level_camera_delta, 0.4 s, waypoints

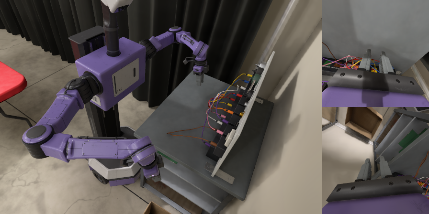R 45 742 345, 29 96 6, -19 0 98, 27. L 304 738 947, 19 97 -13, 52 1 86, 27. Base. Camera 1674, 6 72 69, 100 -8 0

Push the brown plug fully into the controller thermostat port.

R500501499500500500500 L470512387490494490500 B500500500
